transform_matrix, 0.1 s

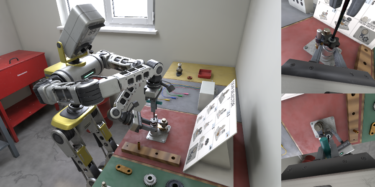R 485 -16 166, 0 1 -100, 3 -100 -1, 15. L 477 -21 53, 77 42 -47, 48 -88 0, 38. Camera 744 -725 680, -36 79 -50, 91 40 -3
right matrix: 0.999 0.034 -0.004 0.485 0.034 -0.999 0.009 -0.016 -0.003 -0.009 -1.000 0.166; gripper: 0.015
left matrix: 0.414 0.477 0.775 0.477 0.227 -0.879 0.420 -0.021 0.881 0.002 -0.472 0.053; gripper: 0.038

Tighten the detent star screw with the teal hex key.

right matrix: 0.993 -0.116 -0.004 0.485 -0.116 -0.993 0.002 -0.016 -0.004 -0.001 -1.000 0.164; gripper: 0.000
left matrix: 0.409 0.495 0.767 0.479 0.237 -0.869 0.435 -0.020 0.881 0.004 -0.472 0.053; gripper: 0.028
